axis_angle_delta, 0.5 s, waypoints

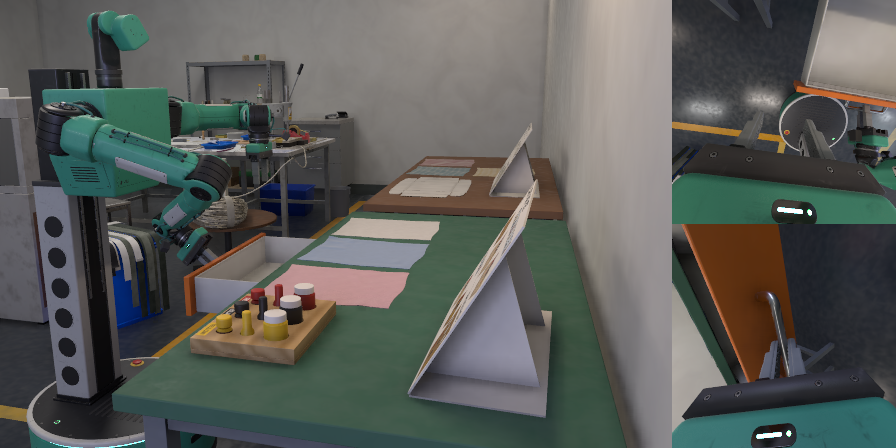R 353 28 715, 77 -1 -64, -64 0 -77, 12. L 380 316 940, 0 -1 -100, -1 -100 1, 59. Base. Camera 1205 -1611 1250, -28 94 -22, 96 28 -2

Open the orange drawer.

right position: -3.6 0.4 0.1; rotation: 0.56 0.17 0.81 0.4; gripper: 0.9
left position: 0.0 0.0 0.0; rotation: 0.55 0.01 0.83 0.3
base: 0.0 0.1 0.0
